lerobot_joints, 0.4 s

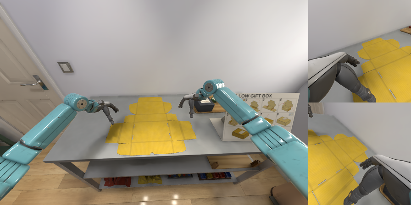R joints 59 33 -41 75 61 -77 13, 581 -224 155, -23 17 -96, 94 28 -17, 96, tips 15 -12 123, 21 106 124, 4 106 125. L joints 47 38 -36 89 55 -68 42, 567 211 146, -10 -44 -89, -99 -5 14, 96, tips 15 12 123, 21 -106 124, 4 -106 125. Torso joints 385. Base. Camera 129 -5 602, 77 -4 -64, -5 -100 0
{"right_j1.pos": 58.5, "right_j2.pos": 33.4, "right_j3.pos": -41.2, "right_j4.pos": 75.3, "right_j5.pos": 61.0, "right_j6.pos": -76.5, "right_j7.pos": 13.1, "right_grip.pos": 100, "right_thumb_x.pos": 15.1, "right_thumb_y.pos": -12.3, "right_thumb_z.pos": 123.0, "right_index_x.pos": 21.2, "right_index_y.pos": 105.6, "right_index_z.pos": 124.2, "right_middle_x.pos": 4.1, "right_middle_y.pos": 106.3, "right_middle_z.pos": 125.3, "left_j1.pos": 47.0, "left_j2.pos": 38.3, "left_j3.pos": -36.5, "left_j4.pos": 89.1, "left_j5.pos": 55.5, "left_j6.pos": -68.3, "left_j7.pos": 41.5, "left_grip.pos": 100, "left_thumb_x.pos": 15.2, "left_thumb_y.pos": 12.0, "left_thumb_z.pos": 123.1, "left_index_x.pos": 21.2, "left_index_y.pos": -105.7, "left_index_z.pos": 124.2, "left_middle_x.pos": 4.1, "left_middle_y.pos": -106.2, "left_middle_z.pos": 125.3, "t1.pos": 385.2, "forward.pos": 0.0, "left.pos": 0.0, "turn_left.pos": 0.0}

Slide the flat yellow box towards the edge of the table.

{"right_j1.pos": 59.9, "right_j2.pos": 26.4, "right_j3.pos": -40.9, "right_j4.pos": 52.9, "right_j5.pos": 66.8, "right_j6.pos": -71.3, "right_j7.pos": -5.7, "right_grip.pos": 100, "right_thumb_x.pos": 15.1, "right_thumb_y.pos": -12.3, "right_thumb_z.pos": 123.0, "right_index_x.pos": 21.2, "right_index_y.pos": 105.6, "right_index_z.pos": 124.3, "right_middle_x.pos": 4.0, "right_middle_y.pos": 106.3, "right_middle_z.pos": 125.3, "left_j1.pos": 45.4, "left_j2.pos": 32.4, "left_j3.pos": -34.6, "left_j4.pos": 72.3, "left_j5.pos": 62.4, "left_j6.pos": -58.5, "left_j7.pos": 30.6, "left_grip.pos": 100, "left_thumb_x.pos": 15.2, "left_thumb_y.pos": 12.0, "left_thumb_z.pos": 123.1, "left_index_x.pos": 21.2, "left_index_y.pos": -105.7, "left_index_z.pos": 124.2, "left_middle_x.pos": 4.1, "left_middle_y.pos": -106.2, "left_middle_z.pos": 125.3, "t1.pos": 385.3, "forward.pos": 0.1, "left.pos": -0.1, "turn_left.pos": 0.0}
